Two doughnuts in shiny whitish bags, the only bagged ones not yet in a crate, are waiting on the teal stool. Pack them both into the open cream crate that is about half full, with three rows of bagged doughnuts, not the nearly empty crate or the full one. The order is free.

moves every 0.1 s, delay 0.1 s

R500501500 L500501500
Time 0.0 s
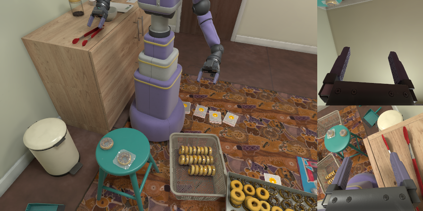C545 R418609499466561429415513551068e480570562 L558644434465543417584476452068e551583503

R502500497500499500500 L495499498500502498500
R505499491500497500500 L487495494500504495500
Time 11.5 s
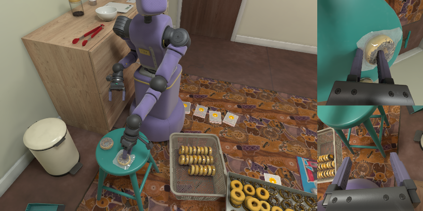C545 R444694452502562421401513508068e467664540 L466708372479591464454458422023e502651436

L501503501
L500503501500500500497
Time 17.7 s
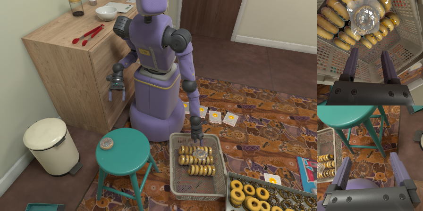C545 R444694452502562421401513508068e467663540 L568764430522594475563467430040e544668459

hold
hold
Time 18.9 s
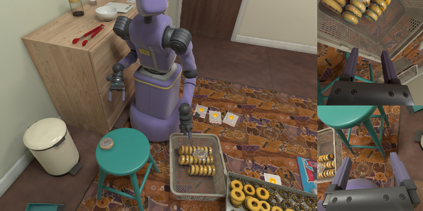C545 R444694452502562421401513508068e467664540 L546741427517594469547465419041e549668488

L455468489498517501500
L456468490499518501500
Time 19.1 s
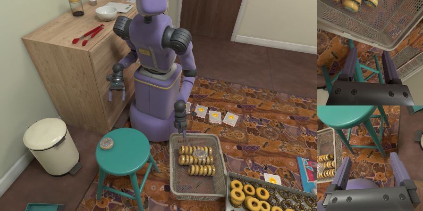C545 R444694452502562421401513508068e467664540 L537734425513593466536463414043e548668489

L456467490499518501500e498503489
L456466490498518501503e496504485
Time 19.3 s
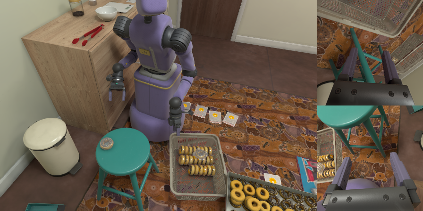C545 R444694452502562421401513508068e467664540 L527726422508593464525463411043e548668489

L456466490498517501500e492505482
L456466490499517501500e489506478
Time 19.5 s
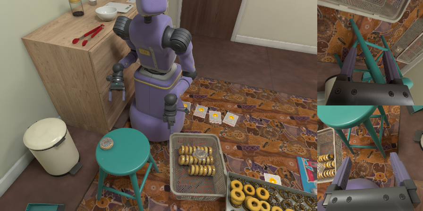C545 R444694452502562421401513508068e467664540 L518718420504592462514462409046e547669486

L456466490499518500500
L456467490499518500500
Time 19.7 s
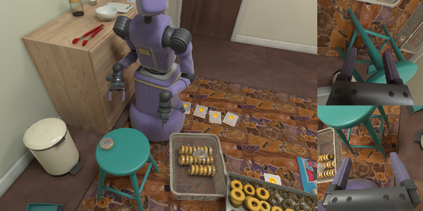C545 R444694452502562421401513508068e467663540 L509711418499592461502461408046e545670481

L455469489498518501500
L453472488498517501503
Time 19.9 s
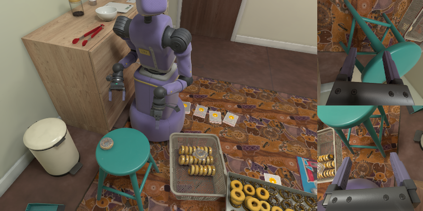C545 R444694452502562421401513508068e467663540 L500703415494592460490460409046e541672475

L451476488499517501500
L450480488499517501500
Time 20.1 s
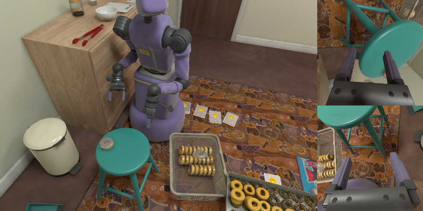C545 R444694452502562421401513508068e467663540 L489697412489591460479459411049e535672469

L449485487498517501500e468492469
L448490486498517500500
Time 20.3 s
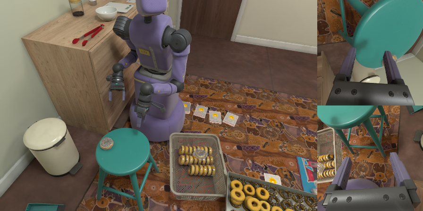C545 R444694452502562421401513508068e467663540 L478693409483591461467458415049e527672462

L447494485498517501500
L447498485498517501500
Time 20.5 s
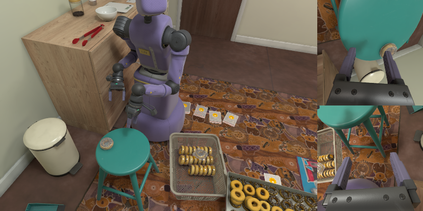C545 R444694452502562421401513508068e467663540 L467691405479590463457457421049e520669455

L448501486499517501500
L453504487499515501500
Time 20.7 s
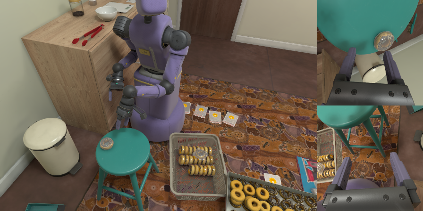C545 R444694452502562421401513508068e467663540 L455691401475590465447456427049e513666450

L464505490499512501500
L476505494499508501500
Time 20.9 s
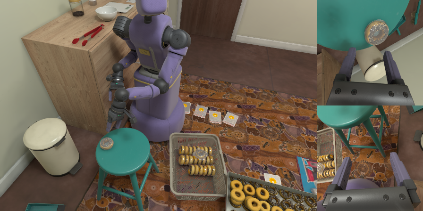C545 R444694452502562421401513508068e467663540 L446692398471590467440456433049e506661446

L489504498499504501500
L498502500
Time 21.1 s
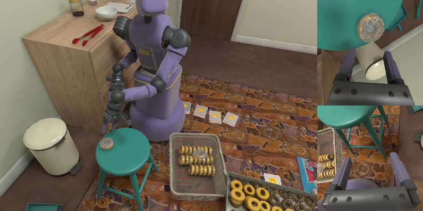C545 R444694452502562421401513508068e467663540 L442693397469590468437456437049e502658444

hold
L500501500500500501500
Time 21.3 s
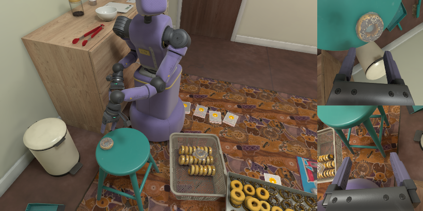C545 R444694452502562421401513508068e467663540 L442693397469589468436455437049e502657444

hold
hold
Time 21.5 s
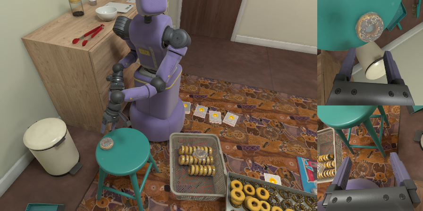C545 R444694452502562421401513508068e467663540 L441693397468589468436455437049e502657444

L503508497
L505516493
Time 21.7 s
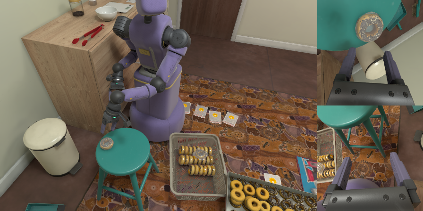C545 R444694452502562421401513508068e467663540 L441693397468589468437455437049e502657444

L506522493
L505526494
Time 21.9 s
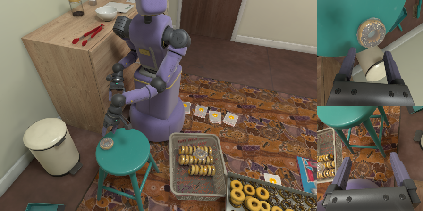C545 R444694452502562421401513508068e467663540 L443697395468589468437455437049e502658444

L503524496
L501518499500500501491
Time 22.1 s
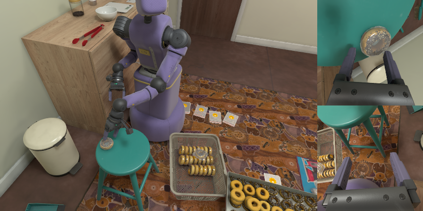C545 R444694452502562421401513508068e467663540 L444703394468589468437455437049e502658444

L500510500
L500504499500500500485
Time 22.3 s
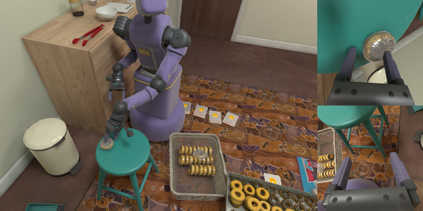C545 R444694452502562421401513508068e467663540 L444706393468589468437455437048e502657444

L499503499
L499503499500500500494
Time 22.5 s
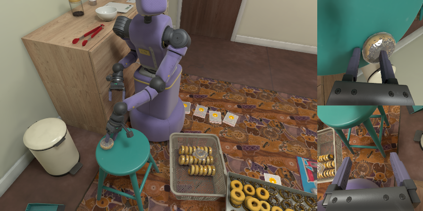C545 R444694452502562421401513508068e467663540 L443707393468589468437455437033e501657444

L499502499
L499502499500500500494
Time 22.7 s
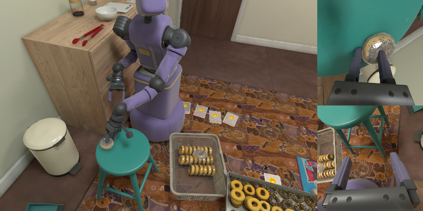C545 R444694452502562421401513508068e467663540 L443707393467589468437454437028e501656443

L499503499
L499503500
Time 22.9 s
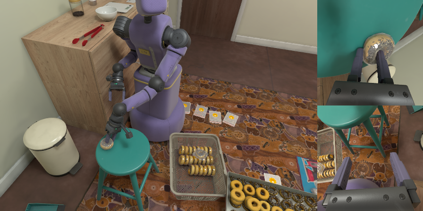C545 R444694452502562421401513508068e467663540 L443707392467589468437454437023e500656443

L500503500
hold
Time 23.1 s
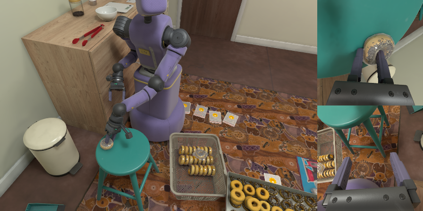C545 R444694452502562421401513508068e467663540 L442708392467589468437454437023e500655443

hold
L500502500500500500497
hold
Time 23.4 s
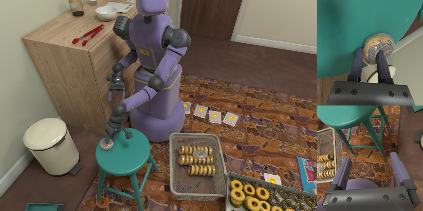C545 R444694452502562421401513508068e467663540 L442708392468589468437454437023e499655443

L501502500500500500497
L501502501
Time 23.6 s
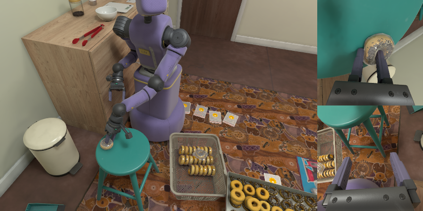C545 R444694452502562421401513508068e467664540 L442708392467589468437454437021e499655443

L501502501501500500497
hold
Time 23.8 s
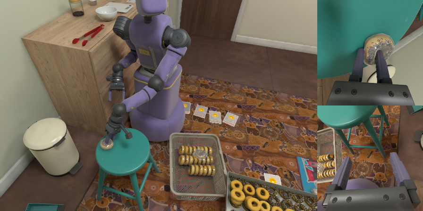C545 R444694452502562421401513508068e467663540 L442708392467589468437454437020e499655443

L501502500500500499497
hold
